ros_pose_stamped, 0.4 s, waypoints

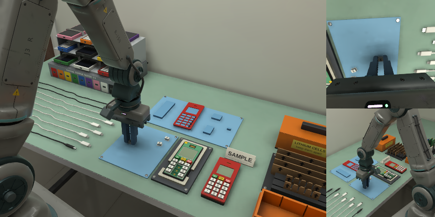R 438 25 22, -1 0 -100, -17 99 0, 12. Base. Camera -50 -434 588, 67 47 -57, 58 -82 0
pose: {position: {x: 0.4381, y: 0.0249, z: 0.0222}, orientation: {x: 0.083, y: -0.997, z: -0.002, w: 0.004}}
gripper: {position: 0.0125}
base: {forward: 0.0000, left: 0.0000, turn_left: 0.000}

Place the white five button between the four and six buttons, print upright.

pose: {position: {x: 0.4390, y: -0.0111, z: 0.0522}, orientation: {x: 0.081, y: -0.997, z: -0.003, w: 0.003}}
gripper: {position: 0.0105}
base: {forward: -0.0001, left: 0.0000, turn_left: 0.000}
